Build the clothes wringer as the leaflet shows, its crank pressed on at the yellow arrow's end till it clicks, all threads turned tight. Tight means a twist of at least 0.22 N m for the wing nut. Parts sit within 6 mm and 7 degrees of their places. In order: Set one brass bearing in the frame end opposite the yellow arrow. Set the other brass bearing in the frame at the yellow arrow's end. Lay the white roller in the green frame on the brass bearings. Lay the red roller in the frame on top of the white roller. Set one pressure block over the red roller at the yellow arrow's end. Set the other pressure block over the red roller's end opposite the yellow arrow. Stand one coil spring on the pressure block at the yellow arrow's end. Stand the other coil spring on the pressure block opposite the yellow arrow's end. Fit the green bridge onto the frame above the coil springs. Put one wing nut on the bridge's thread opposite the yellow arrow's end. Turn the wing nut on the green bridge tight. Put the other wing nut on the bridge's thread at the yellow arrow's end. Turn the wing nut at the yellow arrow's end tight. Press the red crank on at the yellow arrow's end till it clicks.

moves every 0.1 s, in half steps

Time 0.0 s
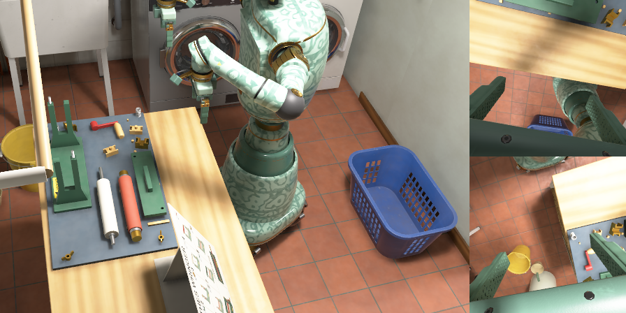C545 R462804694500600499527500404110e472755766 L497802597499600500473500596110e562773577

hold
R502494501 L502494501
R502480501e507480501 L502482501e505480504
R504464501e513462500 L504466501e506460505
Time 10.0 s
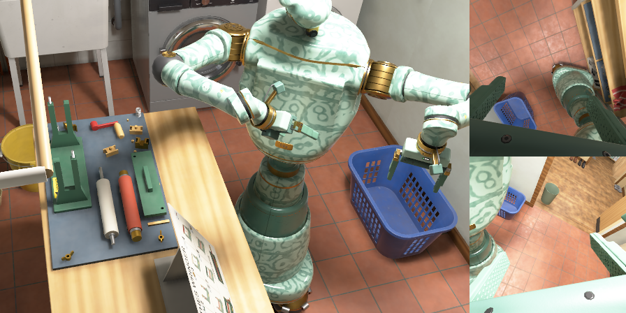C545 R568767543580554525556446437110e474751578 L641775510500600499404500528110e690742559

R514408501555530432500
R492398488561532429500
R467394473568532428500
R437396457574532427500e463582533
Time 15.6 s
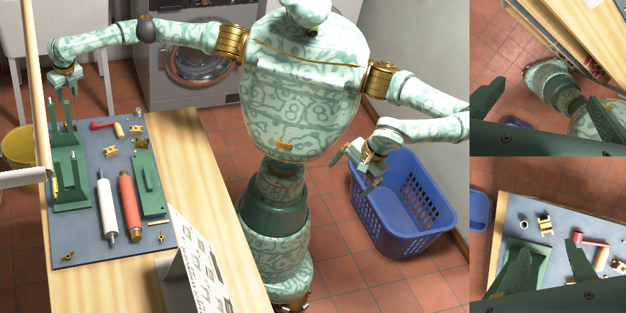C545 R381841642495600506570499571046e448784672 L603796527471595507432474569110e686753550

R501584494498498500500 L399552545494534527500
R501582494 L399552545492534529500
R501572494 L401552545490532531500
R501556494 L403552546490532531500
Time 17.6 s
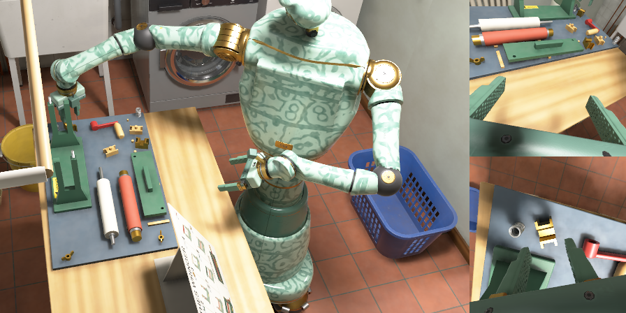C545 R381862640495600505569500572046e447788667 L521840564419553523527500596110e636805539

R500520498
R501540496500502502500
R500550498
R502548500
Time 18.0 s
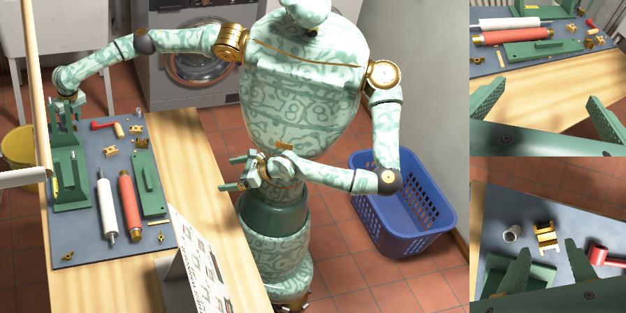C545 R381870640495600505570500571046e447791665 L520840564419553523527500596110e637806539

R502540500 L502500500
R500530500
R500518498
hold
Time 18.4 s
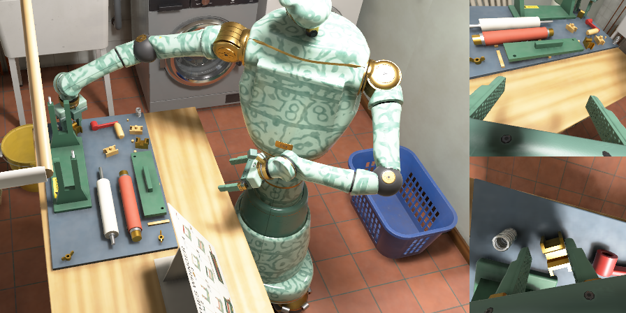C545 R382875640495600505570500571047e448796662 L521840564419553523527500596110e637806539

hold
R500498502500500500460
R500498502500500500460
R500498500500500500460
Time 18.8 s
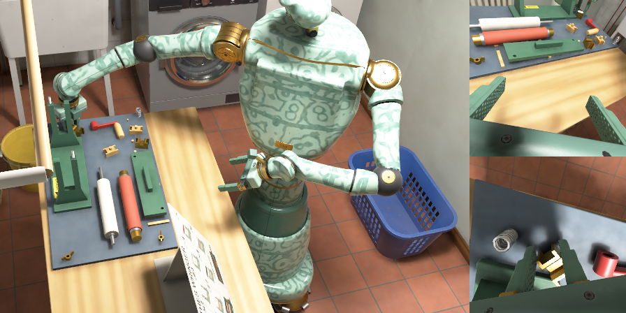C545 R381876640495600505570500571031e448796661 L521840564419553523527500596110e637806539

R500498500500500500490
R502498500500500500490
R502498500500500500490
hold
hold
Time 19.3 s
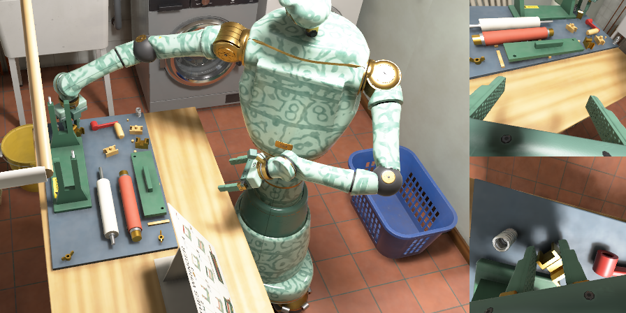C545 R382876640495600505570500571031e448796662 L521840564419553523527500596110e637806539

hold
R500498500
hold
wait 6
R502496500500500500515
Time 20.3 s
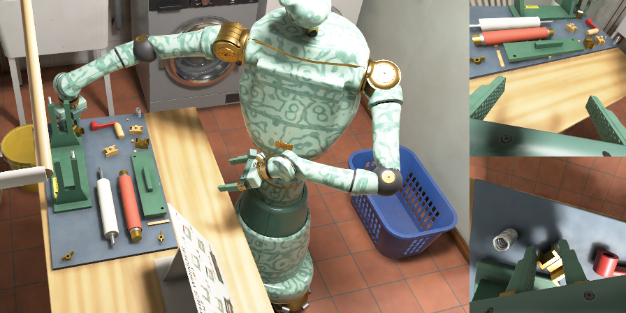C545 R382876640495600505570500571031e448796661 L521840564419553523527500596110e637806539

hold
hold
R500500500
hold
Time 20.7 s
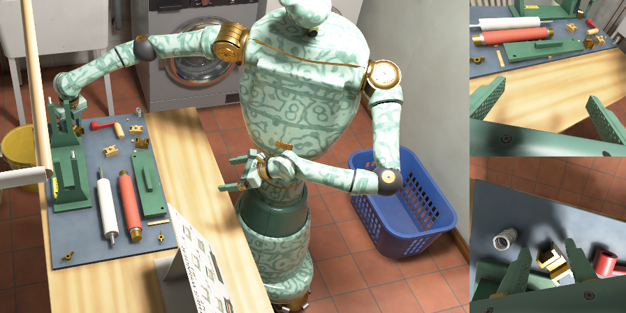C545 R382875640495600505570500571046e448795662 L521840564419553523527500596110e637806539

hold
hold
R500474502e495474513
R502452500500504500500
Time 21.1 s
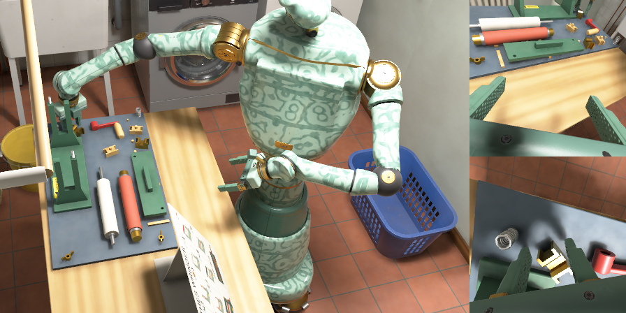C545 R382874640495600505570500571046e448794663 L521840564419553523527500596110e637806539

R505448497498524500500
R509462496496548499520
R511474494494564501500
R511486494494572499500
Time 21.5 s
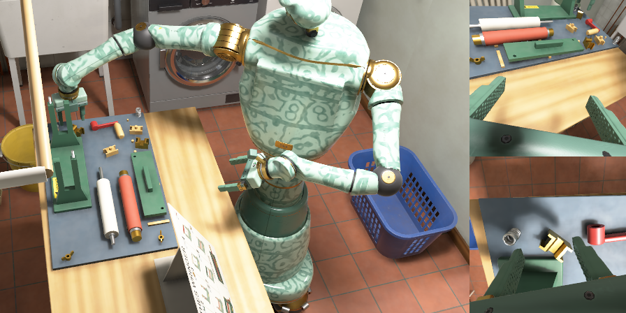C545 R383865639496600503591502542066e447787667 L521840564419553523527500596110e637806539

R513492497494574499500
R511494494494574499500
R513496495496572497500
R512498492496570497500
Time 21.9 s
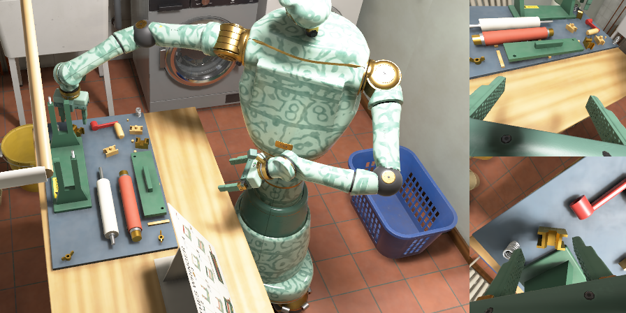C545 R386864637499600501600501490066e447785668 L521840564419553523527500596110e637806539

R509498496496558497500
R507498497496544499500e499490504
R504498499498524500500
hold
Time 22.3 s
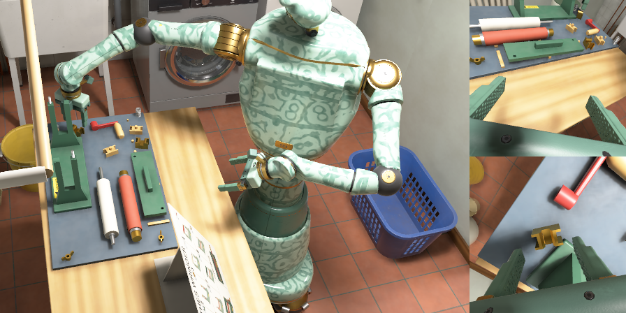C545 R387864637500600500594500465066e447784669 L521840564419553523527500596110e637805539

R502500500
hold
R502504500
R500520500
R498540500
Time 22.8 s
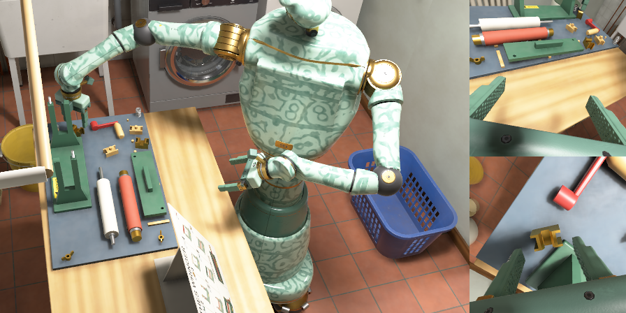C545 R387866637500600500593500464066e447784668 L521840564419553523527500596110e637805539

R496548499
R498548500500500500500
R500540500
R500532498
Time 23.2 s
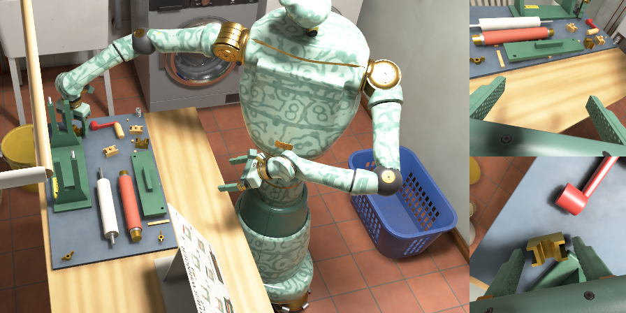C545 R386876637501600500593499464066e447791663 L521840564419553523527500596110e637805539

R500518500
R500506500
hold
R500498500500500500460
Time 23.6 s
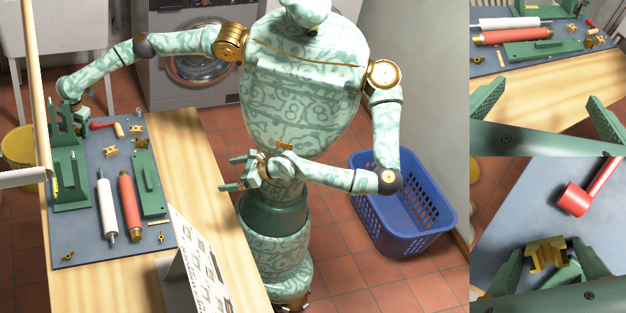C545 R386878637500600500593500465066e447793662 L521840564419553523527500596110e637805539

R500498500500500500460
R500500500500500500460
R500500500500500500490
R502500500500500500490
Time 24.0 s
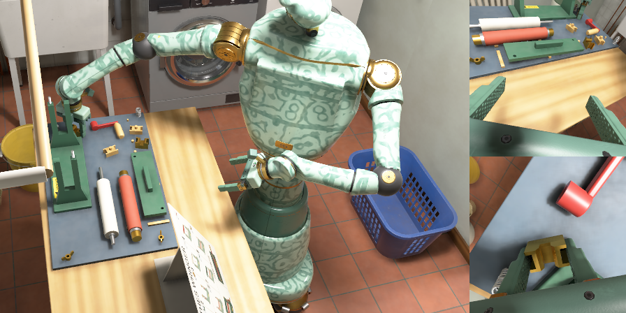C545 R386878636500600500593500465046e447793662 L521840564419553523527500596110e637805539

R502500500500500500490
hold
hold
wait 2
R502476502
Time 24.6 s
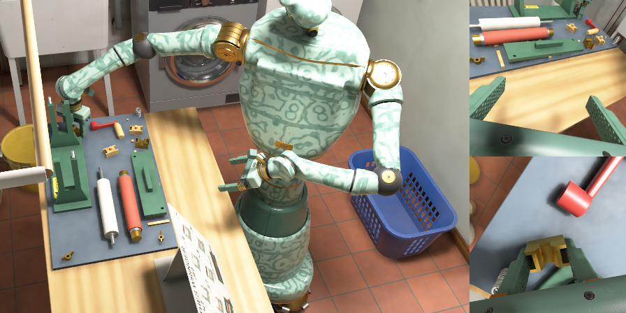C545 R386878636500600500594500465046e447793662 L521840564419553523527500596110e637805539

R505454503
R518446504500496500500
R529454506500492498500e509468547
R533460507500490498500e522498553
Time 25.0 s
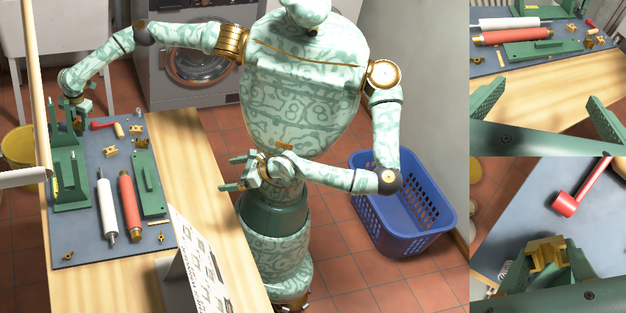C545 R390869637500600500594500467046e447784669 L521840564419553523527500596110e637805539

R535460509500490500500e529516557
R556456503500484500500e542528566
R578454496500478500500e552544566
R591466476500476500500e549550549
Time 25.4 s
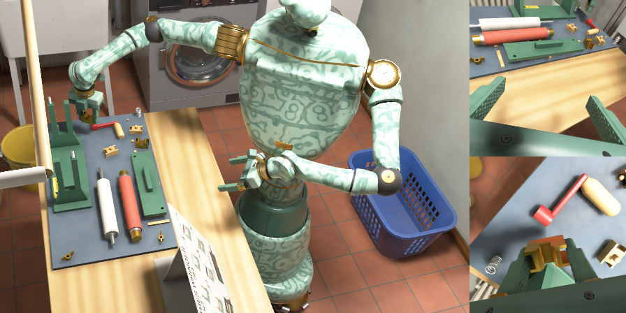C545 R398862638500600500597500476046e456790682 L520840564419553523527500596110e637805539

R593484456500476498500e532536525
R590500439502476498500
R585510432500476498500
R582516429500476498500
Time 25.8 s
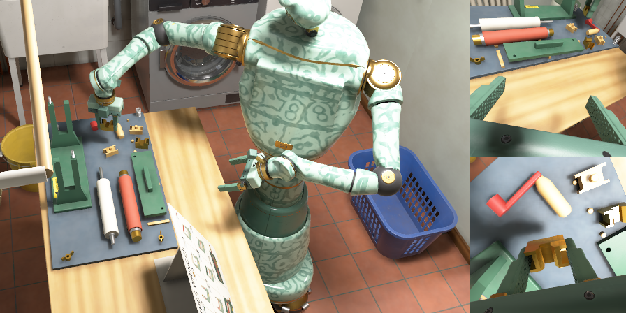C545 R419860626500600501600500495046e459794685 L521840564419553523527500596110e637805539

R580518427498476498500
R573522421498474500500
R560528416498472500500
R522534423500470498500e459490430
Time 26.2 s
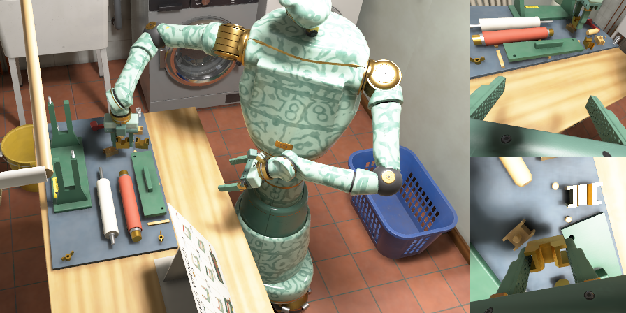C545 R432864613500600501599500510046e453793677 L521840564419553523527500596110e637806539

R479536434500472498500e466496428
R452532455498478500500e479508443
R450528474498486502500
R470528488498492502500
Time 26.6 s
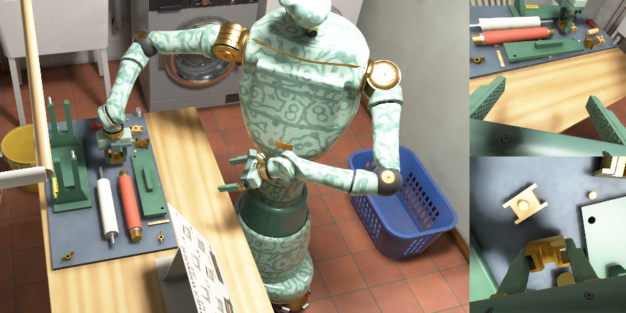C545 R427873601501600502596499528046e448794665 L521840564419553523527500596110e637806539

R489528496
R498524500
R500516500
hold
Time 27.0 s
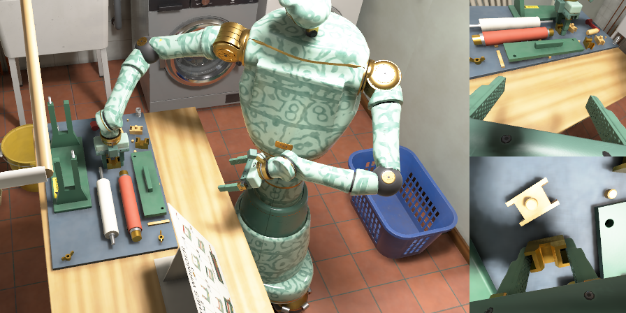C545 R425878600500600501595499530046e450798663 L521840564419553523527500596110e637806539

R500502500
hold
hold
R500504500500500500516
hold
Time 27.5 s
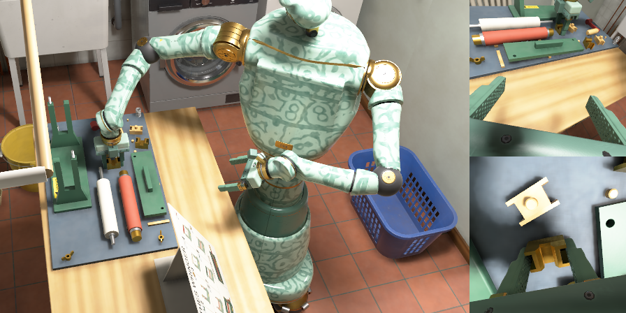C545 R425878600500600501595500530054e450798663 L521840564419553523527500596110e637806539

hold
R500498500
hold
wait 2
R500474500
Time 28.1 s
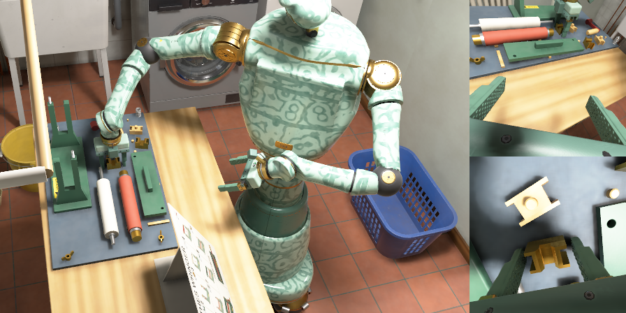C545 R425878600500600501595500530062e450799663 L521840564419553523527500596110e637806539

R502450502500498500475
R508434512500486508500e489446524
R520434520502472519500e502460541
R530446533504456529500e519490555
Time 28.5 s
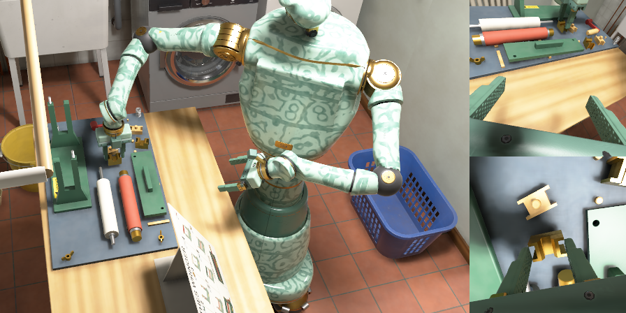C545 R427867602493600501592506539046e448790668 L521840564419553523527500596110e637805539

R534464542507446534500
R536474546512442539500
R536480546516442540500e540520555
R538486544520444541500e545530550
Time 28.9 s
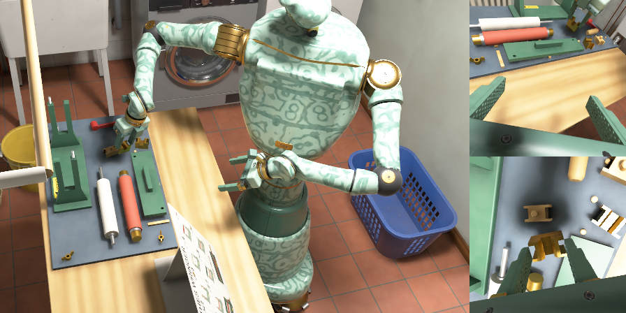C545 R433861610470595501570521568046e456793681 L521840564419553523527500596110e637805539

R538492544525448540500e548536545
R538496544528450541500e534518533
R538502544531450539500e516498520
R538506542533454537500
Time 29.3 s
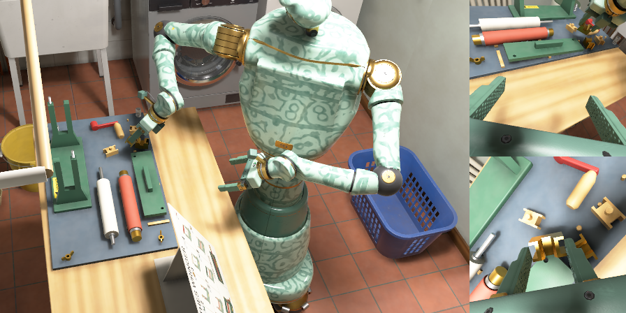C545 R442860620440580501527519594046e463796688 L521840564419553523527500596110e637805539

R535508538534460535500
R527506530529470528500
R520504522520480520500
R512502513510490510500
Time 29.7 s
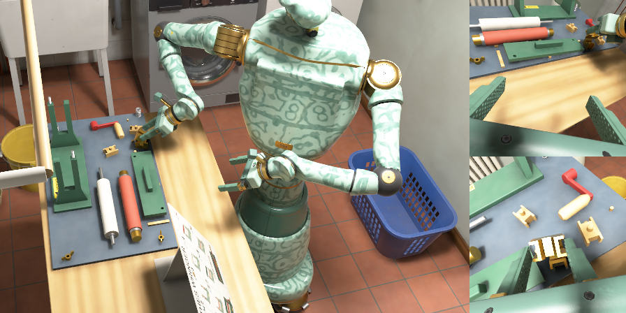C545 R448861627425566501502502600046e463798688 L521840564419553523527500596110e637805539

hold
R500500502502500500500
R500500500
hold
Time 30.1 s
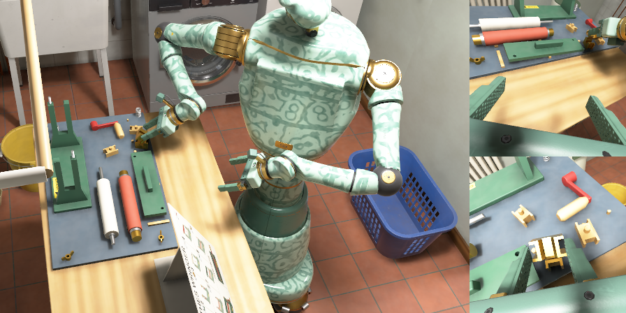C545 R448862627424565501501500600046e464798688 L521840564419553523527500596110e637805539

hold
R495488503500498500500
R487478503500494500500
R477484503501486496500e468434496
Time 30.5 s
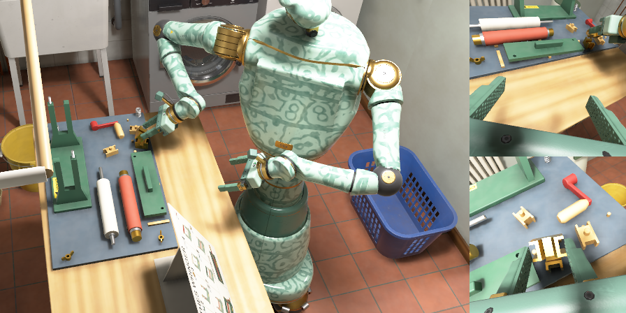C545 R447860628424565499499500600046e462794688 L521840564419553523527500596110e637805539

R469496500501480494500e514460540
R459500500501474494500e596512591
R452498506501470496500e634534605
R449494510500466498500e621524578
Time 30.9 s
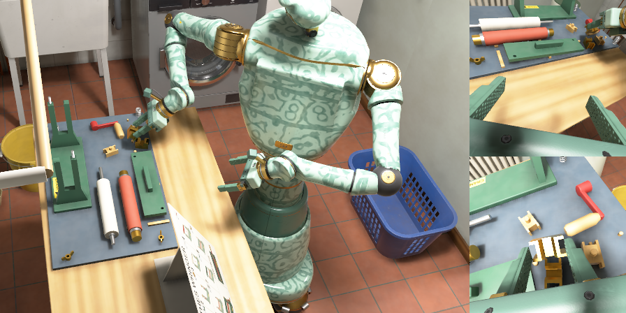C545 R440860628428569490485499599046e475793701 L520840564419553523527500596110e637805539

R448496506500466500500e588514549
R446498503500466502500e563510529
R448500506500466502500e545506519
R449498508500468502500e530504512
